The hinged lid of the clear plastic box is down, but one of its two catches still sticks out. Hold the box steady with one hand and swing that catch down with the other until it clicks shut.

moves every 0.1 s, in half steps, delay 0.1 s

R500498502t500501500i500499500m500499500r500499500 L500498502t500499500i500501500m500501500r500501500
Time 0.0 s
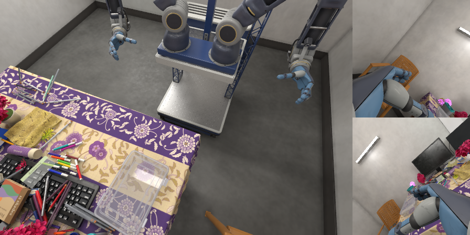C561 R447612395573494431431499427081t513490603i518589604m503590605r489590602e443539455 L597610338412495452452497588081t513510603i518411604m503411605r489410602e608537395

R506500489501500504500t500512501i500488501m500488500r500488500 L487496496497502496500t500489501i500512501m500512500r500512500
R516500471504498512500t500511501i500486501 L467496483497506490500i500514501
R525502448505496521500t500514501i500487501m500488500r500489500 L443494470495510482500t500486501i500513501m500512500r500512500
R530504427506494529500t500512500i500489500m500488500r500489500 L421494459492514475500t500488500i500511500m500512500r500512500
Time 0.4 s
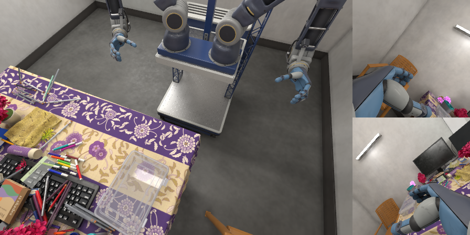C561 R449613390573500432432496427066t513500604i518577605m503579605r489579602e444538453 L592610336411499455455501589066t513501604i518423605m503421605r489420602e607536394

R532506415509494533500t500512500i500489500m500488500r500488500 L406494451489516469500t500488500i500511500m500512500r500512500
R537508408509496537500t500511500i500490500m500488500r500489500 L399498446489518467500t500488500i500510500m500512500r500512500
R539512405510496539500t500511500i500488500m500488500r500488500 L399502446489518467500t500489500i500512500m500512500r500512500
R535514406510494539500t500510500i500494500m500490500r500489500 L399504446489518465500t500490500i500513500m500512500r500512500
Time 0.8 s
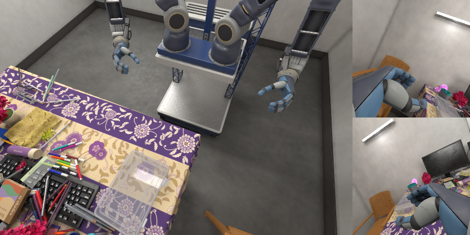C561 R457615371573524436438484423040t513513605i518565606m503566605r490566602e450534441 L571610325407517466469517594040t513487605i518435606m503435605r489434602e597533389

R531514407510494539500t500505500i500494500m500495500r500495500 L401508446489520465500t500490500i500507500m500511500r500511500
R527516405510496541500t500503500m500496500r500496500 L405512445489520465500t500491500i500506500m500506500r500505500
R523518408510496541500t500502499i500496499m500499499 L409516446489518465500t500496500m500504500r500504500
R521518408510494539500t501509498i500494498m500496499 L411518446489518467500t500500499m500501500
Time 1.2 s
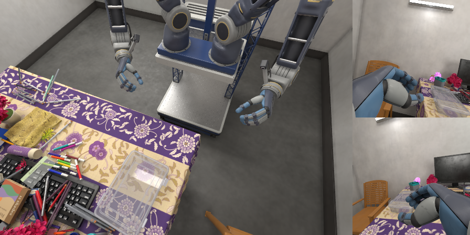C561 R463620349565550442448473419025t513520605i518557606m503558605r490558602e456533429 L549613313411539478490530595018t513476605i518446606m503446606r489445602e586532382

R517518409510494539500t500502500i500499500m500499500 L413520446489518467500t500495498i500505498m500503499e469512466
R515518409510496539500i500501500 L417522445489518465500t500498500i500501500m500501500e471514466
R513520409510496539500i500503501 L421526445489518465500
R509520410510494539500 L423528444489518465500
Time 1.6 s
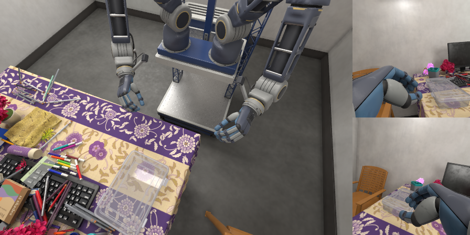C561 R466626329549571450461466414020t513523604i518555605m503556605r490557602e461534418 L530619300421560486512538592012t513473604i518449605m503448605r489447602e579535375

R505520410510494539500t500499500e518520445 L425530444489518465500i500499500
R505520410510496539500e522522442 L429530442489518467500
R502520413510496539500e541522433 L433534441489518467500
R502518413510494539500e562524426 L437534440489518465500
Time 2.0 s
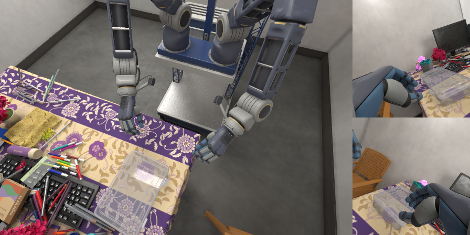C561 R466631309528586458476464410022t513522604i518557605m503556605r490557602e465538405 L514627287437577490535539585013t513474605i518448606m503448606r489447602e570540365

R500516415510494539500e568528427 L441534442489518467500
R497512424509496535500e565530436 L448530447492516471500
R497508438506496527500e555530448 L461524457493512477500
R497506454505498521500e543526461 L471518468493508483500
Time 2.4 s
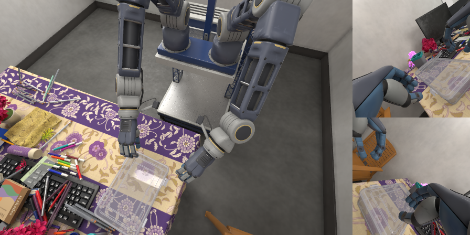C561 R465635291505594465490466407022t513522604i518557605m503556605r490557602e478544390 L502635275456589492555534577014t513474605i518448606m503448606r489447602e561549355

R498504474502500514500e527518476 L483510480496506488500
Re512508488
hold
R500496502
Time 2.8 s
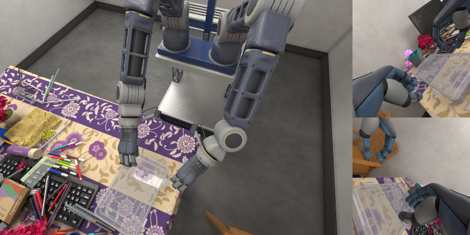C561 R464636286497594467493467406022t513522604i518557605m503556605r490557602e485548384 L500637271462592491560532574014t513474605i518448606m503448606r489447602e557553352

hold
R500498502 L500498502
hold
R501498504 L501496504
hold
R500496502
hold
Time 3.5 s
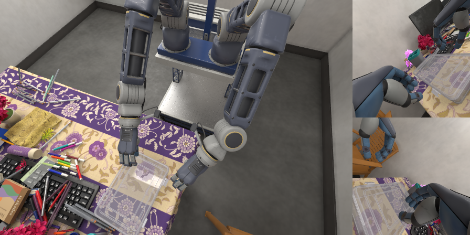C561 R464636286497594467493466406022t513522604i518557605m503556605r490557602e485548384 L500637271462592491560532574014t513474605i518448606m503448606r489447602e557553352

hold
R497516494 L493514495t500495500i500506500m500506500r500505500
R494536487500498500500 L488532488498500500500
R491546483 L484542486t500495500i500506500m500506500r500506500
R491544483 L482542486t500495500i500507500m500506500r500506500
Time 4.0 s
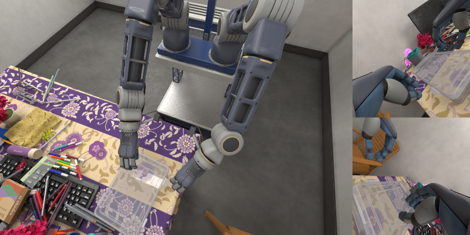C561 R463642284498594467494467406022t513522604i518557605m503556605r490557602e484551382 L498642269462592491560532574005t513470605i518452606m503453606r489451602e557556350

R496540486e512538468 L482540490t500495500r500506500
R497536490500500500500e514532474 L485534496t500495500
R497528496 L490528501t501492497i499506498m500503498
R498522500 L492522503t502482493i499511496m500506497
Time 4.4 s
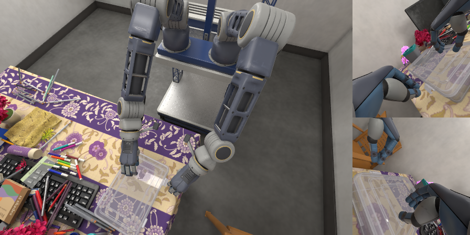C561 R462650281498594467494467406021t513523604i518557605m503556605r490557602e486558376 L494651268462592491560532574000t513466605i518457606m503457606r489457603e555563345

R500522502 L492518503t502482492i499512495
R500522502t499496501 L493516505t502487495i499509496m500504498
R500520502t499493502 L495516505t501500500i499502499m501499500
Rt499490503 L495516505t500501500i499500500
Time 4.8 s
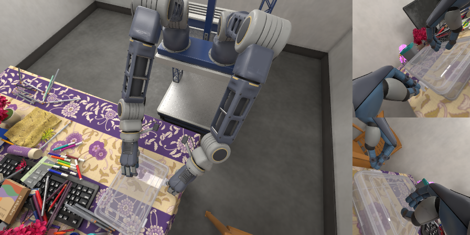C561 R462651281498594466494466406014t513530602i518557605m503556605r490557602e486560374 L493655268462592490560532574000t512462604i519458605m503460605r489458602e554566344

Rt499487504 L493514505t501498499i499503499m501500500
Rt499485504 L493510505
Rt499483504 L491508507
Rt499481504 L489504508500500500500i500502499
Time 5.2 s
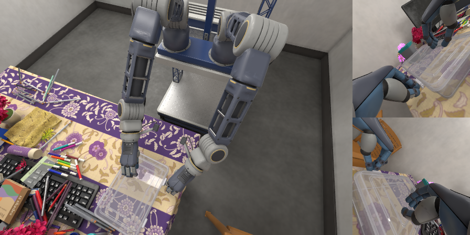C561 R462651280498594466494466406013t513531602i518557605m503556605r490557602e486560374 L492659268462592490559532574000t512464604i518458605m504458605r489458602e553568343

Rt499479504 L487502508
Rt499478503 L489500508
Rt499477503 L489500508
Rt499475502 Lt500496499i501501500
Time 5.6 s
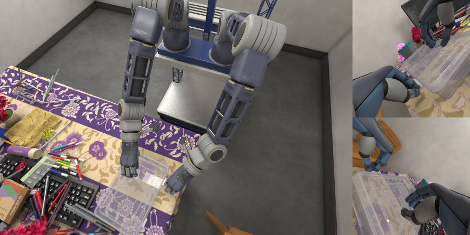C561 R462651280498594466494466406015t513529603i518557605m503556605r490557602e486560374 L491659269462592490559532574000t512465604i518459605m504458605r489458602e552568343

Rt499475502 Lt500496498i501500500
Rt499474502 Lt500497498
Rt500474502
R501522508t501467500i500506500m500506500r500506500 L495498505
R501518508t501455496i500515500m500514500r500514500 L512496496t500505500i502491502m499493501r499492501
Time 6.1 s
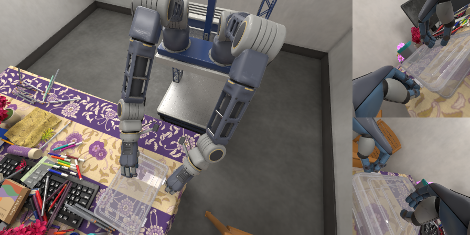C561 R462651280498594466494466406017t512527604i518557605m503556605r490557602e486560374 L491659269462592490559532574000t511465604i518459605m504459605r489458602e552568343

R501510508t502451494m500515500 L531488489t500520501i502479503m499480502r499482501
R502490512t502453493r500510500 L541468488t500529501i500468502m500471502r499473500
R500470516t503462492 L536448497t500525501i499479500m500479500r501480499
R499442522t502479492 L532428510i498486498m501488499
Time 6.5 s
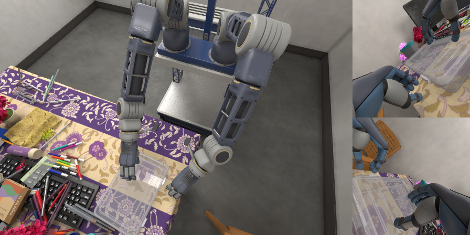C561 R462648280498594467494467406060t514498605i518571606m503571605r489570603e486558376 L496656267462592490559532574026t511480605i520441608m503442607r488442604e555567343

R502412528t499512503e487440552 L533412517m500494498r501493499
R504408540t497523506 L534408525
R502416544t498524505 L534416527t501500499
R504436540t499516502 L526432527t501499500
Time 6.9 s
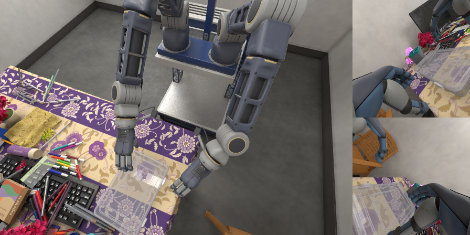C561 R462633286498594467494467406069t514490603i518571605m503572605r489572603e484546386 L503639270462592490559532574054t511495605i518427606m503429605r490429602e559554352

R502456530t500509500 L519452521t501499500i499501499
R502478516t500504500 L512476512
R499492506 L505492505
L500498502
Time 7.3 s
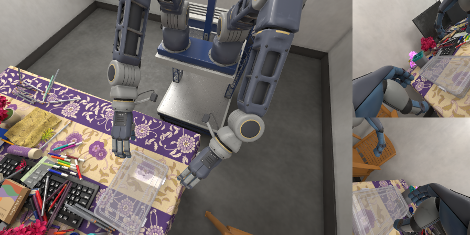C561 R463623292498594467494467406053t513506604i518571605m503572605r489572603e484539394 L508628274462592490559532574054t512494605i518428605m503428605r489428602e561546359

hold
hold
hold
hold
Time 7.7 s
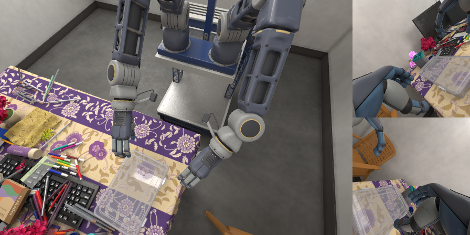C561 R463623293498594467494467406053t513506604i518571605m503572605r489572603e484539395 L508628274462592490559532574053t512494605i517428605m503428605r489428602e561546359

hold
hold
hold
hold
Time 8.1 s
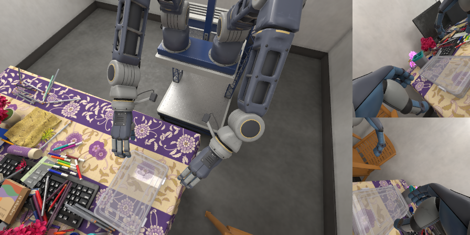C561 R463623292498594467494467406053t513506604i518571605m503572605r489572603e484539395 L508628274462592490559532574053t512494605i517428605m503428605r489428602e561546359

hold
hold
hold
hold
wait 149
done
